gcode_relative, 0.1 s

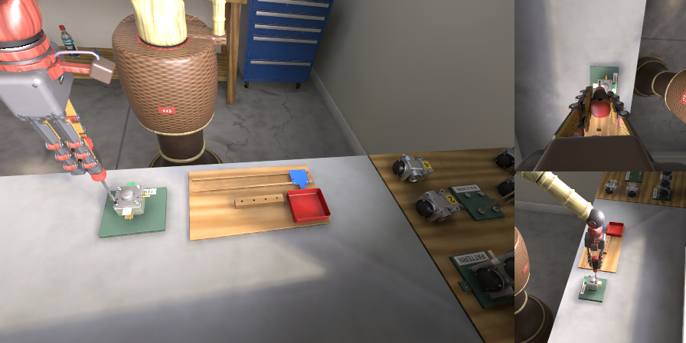R 638 -54 252, -2 -2 -100, -99 -15 3, 31. Camera 952 172 601, -61 17 -77, 12 98 13

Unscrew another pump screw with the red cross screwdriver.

G91 G1 X-0.4 Y0.4 Z0.1 A0.1 B-0.1 C12.6 S21.6
